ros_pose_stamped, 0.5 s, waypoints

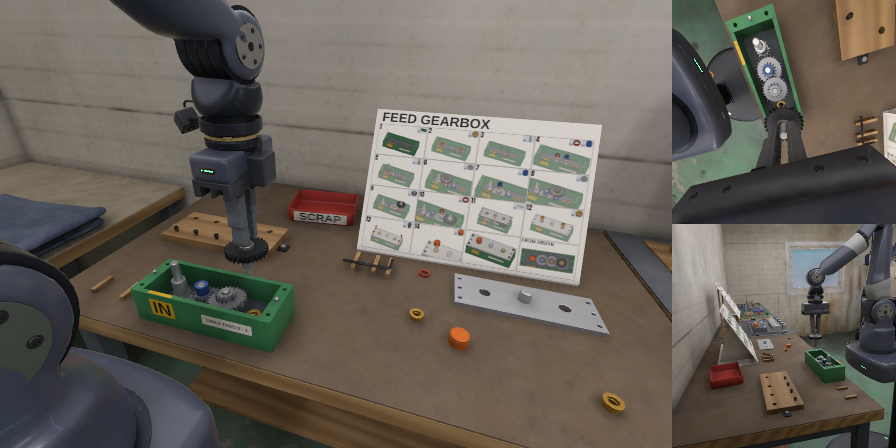R 327 -50 162, 1 0 -100, 100 0 1, 11. Base. Camera -19 -273 394, 85 24 -48, 28 -96 2
pose: {position: {x: 0.3273, y: -0.0502, z: 0.1620}, orientation: {x: 0.707, y: 0.707, z: 0.003, w: 0.002}}
gripper: {position: 0.0112}
base: {forward: 0.0000, left: 0.0000, turn_left: 0.000}

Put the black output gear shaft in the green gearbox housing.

pose: {position: {x: 0.3203, y: -0.0533, z: 0.1475}, orientation: {x: 0.707, y: 0.707, z: 0.001, w: 0.001}}
gripper: {position: 0.0000}
base: {forward: 0.0003, left: 0.0001, turn_left: 0.000}
